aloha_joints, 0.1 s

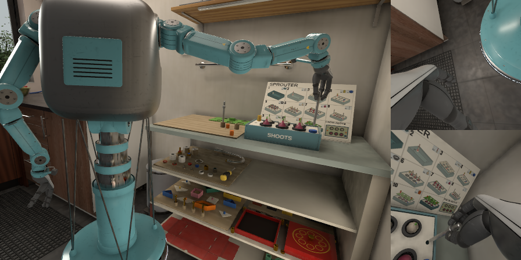R joints -46 52 107 50 55 -74 -22, -28 -855 967, 0 2 -100, 39 -92 -2, 11, tips 16 33 124, 24 58 125, 7 59 125. L joints -17 27 -38 59 -10 -26 49, 28 340 444, -54 17 -83, -84 -1 54, 96, tips 15 12 123, 21 -106 124, 4 -106 125. Torso joints 293. Base. Camera -840 -263 1007, 97 -9 -23, -9 -100 4
[-0.293, 0.479, -0.655, 1.023, -0.176, -0.445, 0.859, 1.00, 0.015, 0.012, 0.123, 0.021, -0.106, 0.124, 0.004, -0.106, 0.125, -0.805, 0.909, 1.873, 0.880, 0.962, -1.287, -0.378, 0.11, 0.016, 0.033, 0.124, 0.024, 0.058, 0.125, 0.007, 0.059, 0.125, 0.293, 0.000, 0.000, 0.000]

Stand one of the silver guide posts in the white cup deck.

[-0.293, 0.479, -0.655, 1.023, -0.177, -0.446, 0.859, 1.00, 0.015, 0.012, 0.123, 0.021, -0.106, 0.124, 0.004, -0.106, 0.125, -0.780, 0.895, 1.844, 0.878, 0.953, -1.253, -0.389, 0.00, 0.017, 0.042, 0.122, 0.023, 0.053, 0.124, 0.006, 0.054, 0.123, 0.293, 0.000, 0.000, 0.000]
